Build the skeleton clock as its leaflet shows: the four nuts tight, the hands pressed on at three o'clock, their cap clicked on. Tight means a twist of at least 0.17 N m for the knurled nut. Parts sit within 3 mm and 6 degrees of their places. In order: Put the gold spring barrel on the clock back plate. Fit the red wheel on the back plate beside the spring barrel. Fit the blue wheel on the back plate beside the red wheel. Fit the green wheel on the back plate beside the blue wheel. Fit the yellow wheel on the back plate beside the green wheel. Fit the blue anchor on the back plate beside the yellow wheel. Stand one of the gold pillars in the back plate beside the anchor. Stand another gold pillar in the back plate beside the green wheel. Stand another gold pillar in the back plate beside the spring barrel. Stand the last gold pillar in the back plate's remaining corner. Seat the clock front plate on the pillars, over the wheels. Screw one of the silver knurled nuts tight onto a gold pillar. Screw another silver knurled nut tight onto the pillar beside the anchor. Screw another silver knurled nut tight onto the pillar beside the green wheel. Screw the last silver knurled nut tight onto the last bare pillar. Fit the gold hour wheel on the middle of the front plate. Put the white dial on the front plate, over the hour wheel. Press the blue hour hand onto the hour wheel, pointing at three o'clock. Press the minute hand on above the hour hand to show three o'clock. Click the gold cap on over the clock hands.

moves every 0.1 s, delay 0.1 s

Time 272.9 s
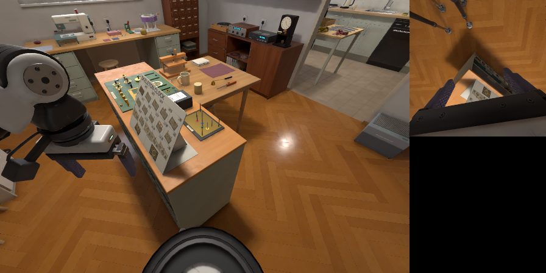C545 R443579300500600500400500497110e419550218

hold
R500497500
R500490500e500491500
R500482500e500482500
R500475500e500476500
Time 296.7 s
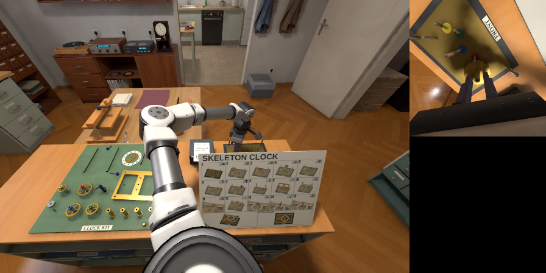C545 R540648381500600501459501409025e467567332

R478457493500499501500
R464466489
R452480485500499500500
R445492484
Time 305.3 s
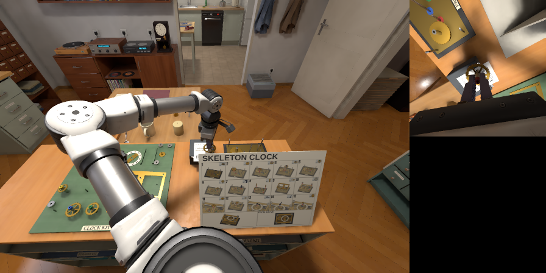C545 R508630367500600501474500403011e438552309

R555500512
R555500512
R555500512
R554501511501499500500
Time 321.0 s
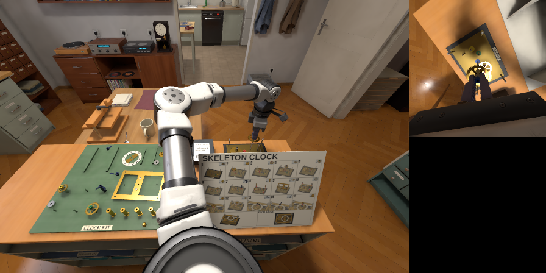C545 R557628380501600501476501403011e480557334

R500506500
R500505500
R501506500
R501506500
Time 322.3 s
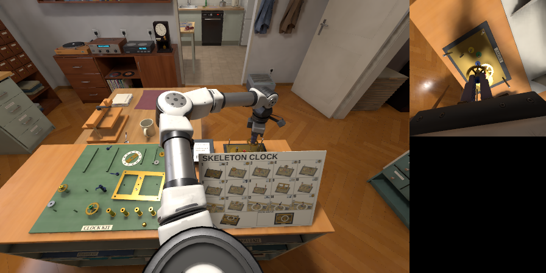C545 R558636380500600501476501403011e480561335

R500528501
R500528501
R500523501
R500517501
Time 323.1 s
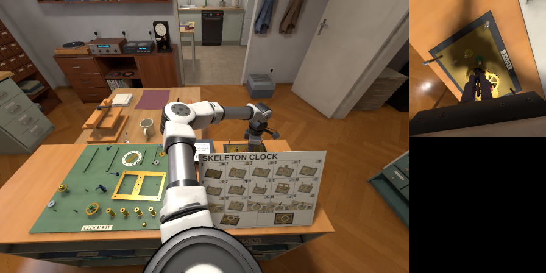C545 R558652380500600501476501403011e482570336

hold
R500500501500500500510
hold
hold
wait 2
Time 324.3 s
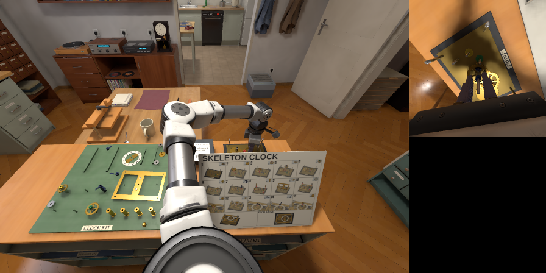C545 R557647380500600501476501403021e480567336

R466470501500495500500
R452481502500493500500
R446492503500493500500
R443499503499493500500
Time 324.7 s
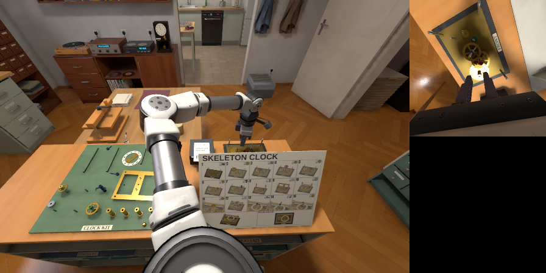C545 R539639381500600502485502401025e466561330

R442500503499493500500
R441500502500493500500
R441500502500493500500
R442500499500494501500
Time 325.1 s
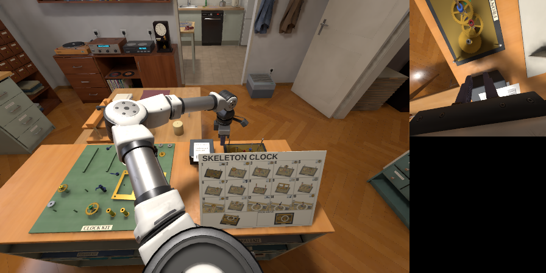C545 R518639381501600501493502400025e453560324

R443500496499494501500
R443500492499493500500
R443501489500493500500
R444500486500493500500
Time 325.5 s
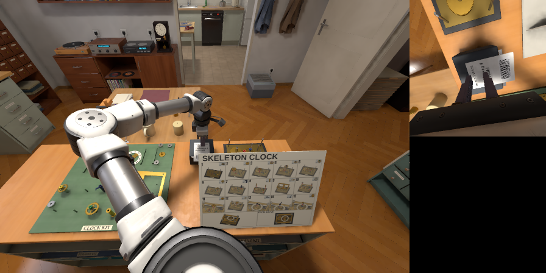C545 R491639378500600501504501400025e436558310

R445500483500493500500
R446500479500493500500
R447500476500493500500
R449500473499493500500
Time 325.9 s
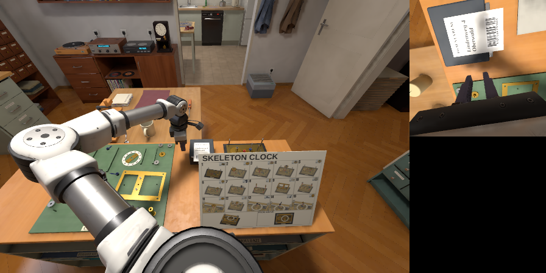C545 R471639371500600501513501401025e427557298

R450500471499493500500
R452500468499494501500
R453500466500493501500
R454500465500493500500
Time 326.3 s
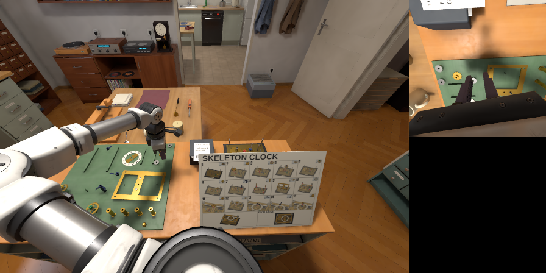C545 R448639357500600501523501403025e417555276

R455500464500493500500
R456500463499494500500
R457500462499493500500
R456500462500493500500
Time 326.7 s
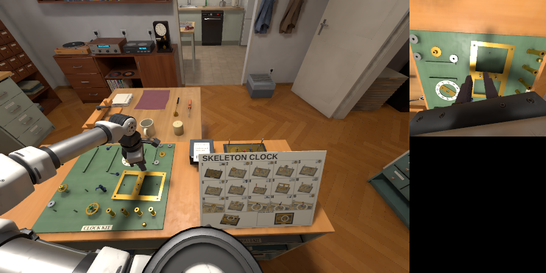C545 R432639343500600500531500405025e414553261

R456500462500493500500
R456500462500493500500
R456500462500493500500
R456500462499493500500
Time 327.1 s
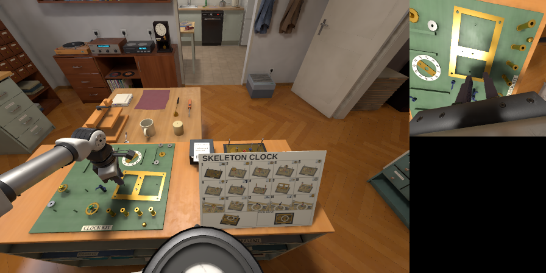C545 R414639327500600501541501409025e413553243

R456501463499493500500
R460502466500494500500
R465503469500495500500
R475507478500496500500
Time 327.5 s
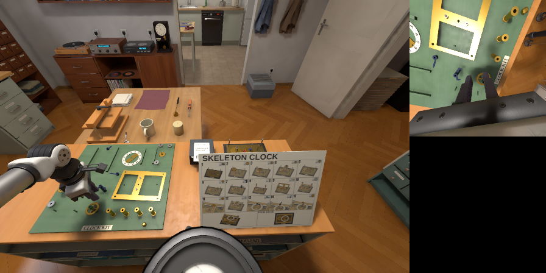C545 R397639312500600501549500413025e415553229

R484511487499497500500
R492509494
R496504497500499501500
R499501499
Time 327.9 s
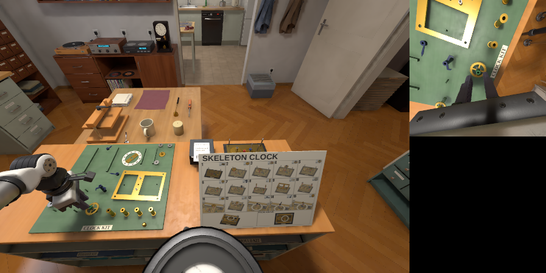C545 R391643307501600500552499415025e415556225

hold
hold
hold
hold
R501512500
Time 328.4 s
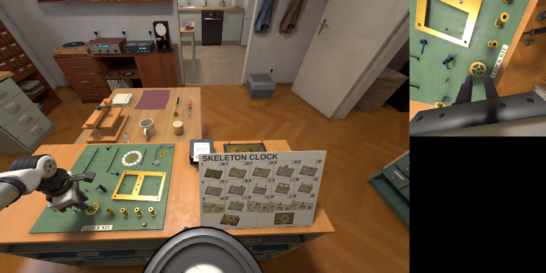C545 R391643307500600500553500415025e415556225

R501523500
R501525500500500501500
R500519501
R501510500
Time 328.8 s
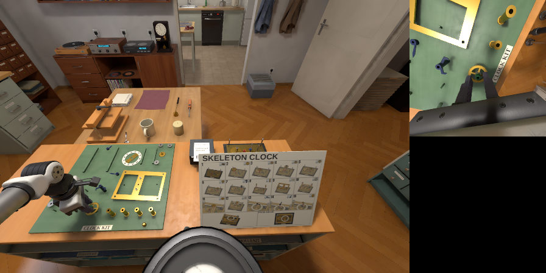C545 R391651307499600500553501415025e414559226

R500504500
hold
hold
R500500500500500500475
hold
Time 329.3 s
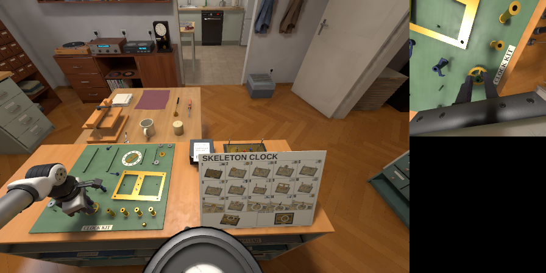C545 R391652307499600500553501415025e414560226

hold
hold
hold
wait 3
R500487500
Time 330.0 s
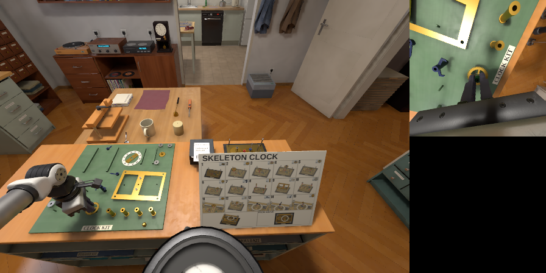C545 R391652307499600500553501415011e414560226

R501472500
R502458501500501500500
R505452503500502500500
R516457511
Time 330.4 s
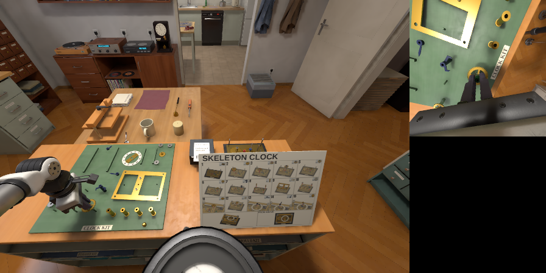C545 R391643307499600500552501415011e415555225

R531469521500502499500e500492509
R541483529499503500500e495502517
R545493531e494502523
R547498532500502500500e496495528
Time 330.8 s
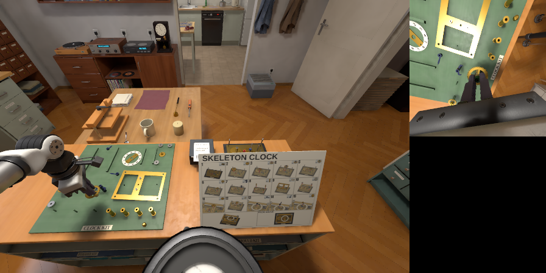C545 R405629316499600500549500413011e415550231

R547498532501502499500e497495531
R546498531500502499500
R546498531500502500500
R547498531500503500500
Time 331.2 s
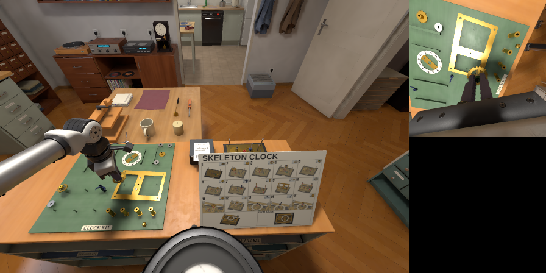C545 R421628328499600500547500412011e414548241

R548497530
R549497529500502500500e498513539
R549498528501502500500e499516540
R550499526501502500500
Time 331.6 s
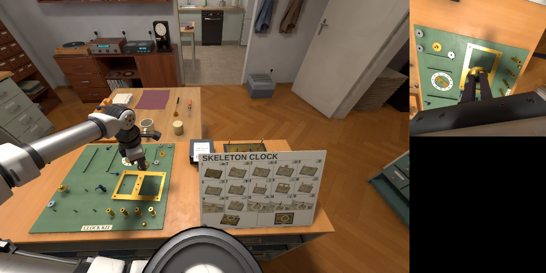C545 R441627341499600500545500410011e414548257

R550498525500502500500
R552497523500503500500
R552497522
R552498520500502499500
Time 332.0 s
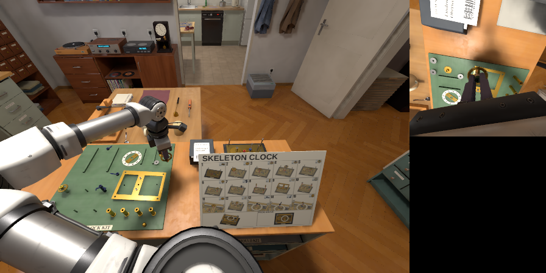C545 R462627351499600500542501409011e418551275

R553498519500502499500
R554498517
R554498516501502500500
R554498514501503500500
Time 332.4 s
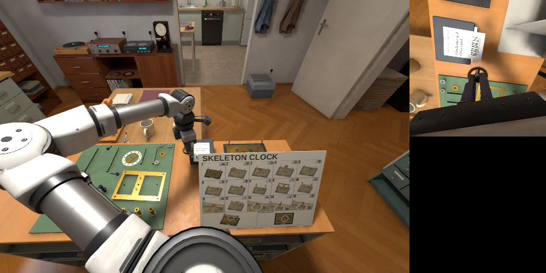C545 R484626359499600500539500408011e426550293

R555498513500503500500
R555498512500502500500
R555498511500502500500
R555498510500502499500
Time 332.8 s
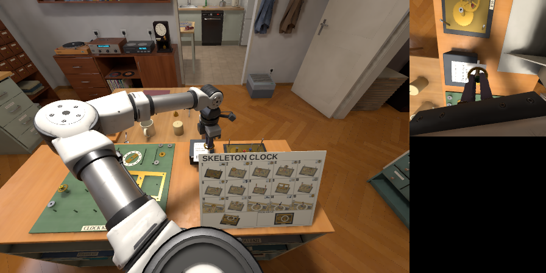C545 R510625366499600501536501407011e442550312

R556498509500502499500
R556498509501502500500
R556497509501503500500
R555497509
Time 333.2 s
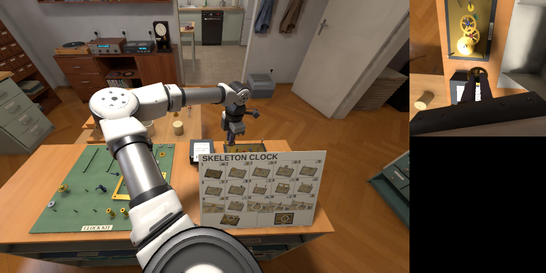C545 R530624369499600501533501406011e455551322

R555499509500502500500
R555503509500502500500
R552509509500502500500
R538521507501502499500
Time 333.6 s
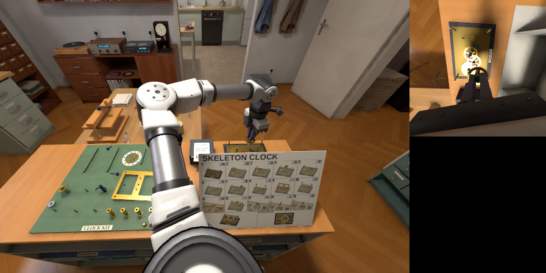C545 R553624373499600500530501405011e474553332

R521532504501502499500
R507532502
R502524501
R500514500
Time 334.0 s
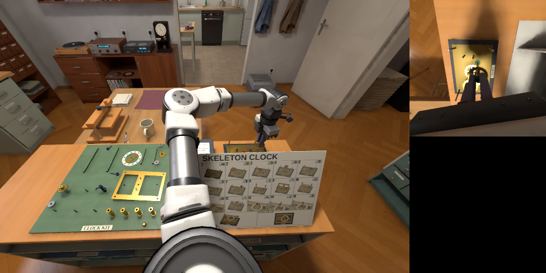C545 R564636375500600501528501404011e485561336

R500507500
hold
hold
hold
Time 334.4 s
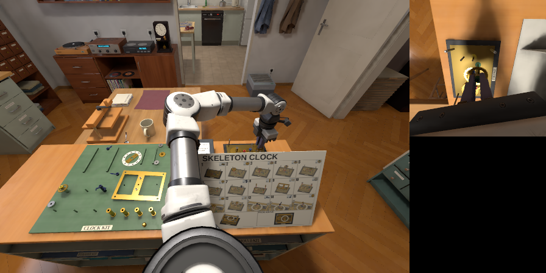C545 R564639375500600501528501404011e485562336

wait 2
R500501500
R500503499
R500505499
R500506499
R500506500
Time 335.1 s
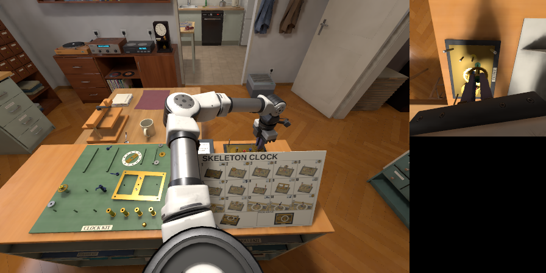C545 R564640375500600501528501404011e485563336

R500506500
R500505500
R500506500
R500506500
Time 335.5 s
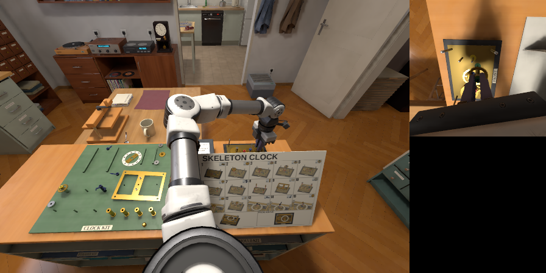C545 R564643375500600501528501404011e485564336

R500506500
R500506500
R500506500
R500506500
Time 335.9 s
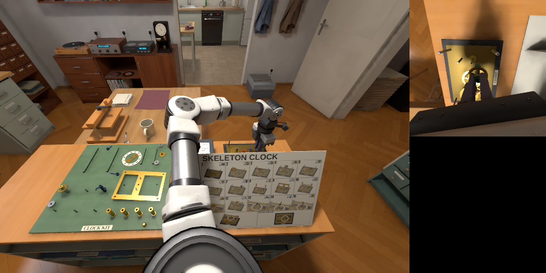C545 R564645375500600501528501404011e485565337

R500505500
R500505500
R500506500
R500506500
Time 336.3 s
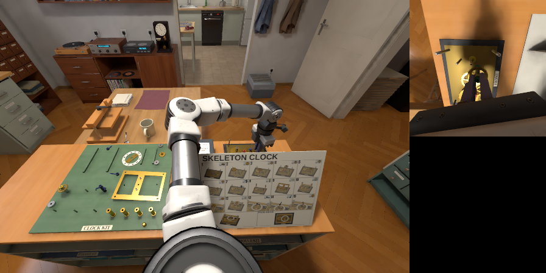C545 R564648375500600501528501404011e485567337

R500506500
R500505500
R500506500
R500506500
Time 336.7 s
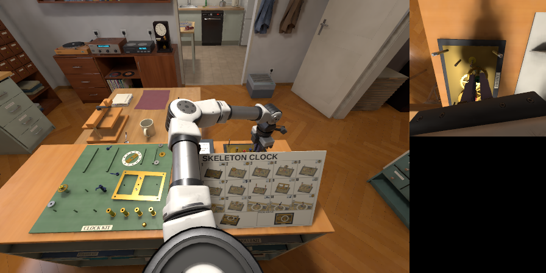C545 R564650375500600501528501404011e486568337

R500506500
R500504500
hold
hold
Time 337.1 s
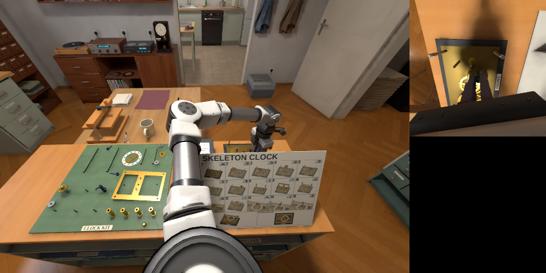C545 R564652375500600501528501404011e486569337

R500501500500500500510
hold
hold
hold
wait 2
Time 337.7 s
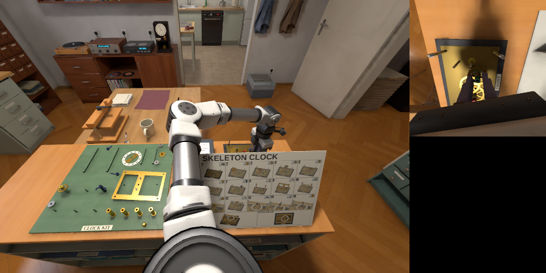C545 R564652375500600501528501404021e486569337

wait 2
R500487500500500500504
R500472500
R500457500500501500500
R500450500
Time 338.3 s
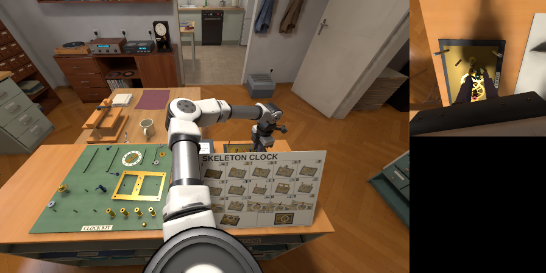C545 R564645375500600501528501404025e485564336

R499445499
R496446498
R483455495
R467468492500501500500
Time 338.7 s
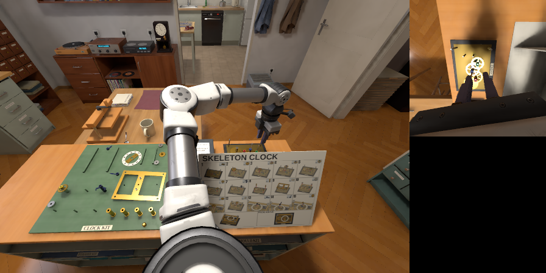C545 R564625375500600501527501404025e483555334

R453485491
R447498489
R445505488
R446506487
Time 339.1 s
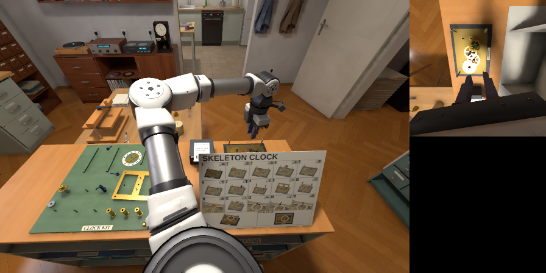C545 R544618370500600502526502404025e462549325

R446506488
R445506488499501500500
R445507488
R445507488
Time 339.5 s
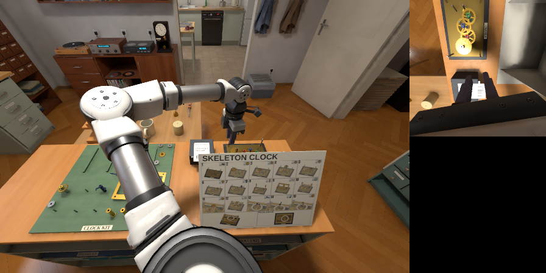C545 R524620366500600501526501403025e448549317

R445506488
R445506488
R446506488500501500500
R446506488
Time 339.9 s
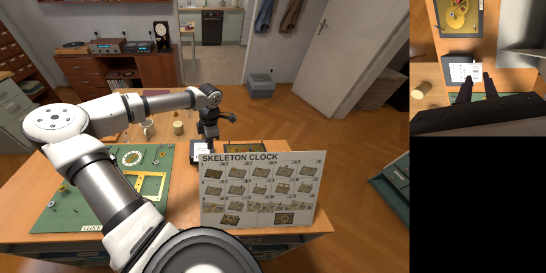C545 R501623360501600501525501403025e433550302

R445506488
R445506488
R446506488
R446506488
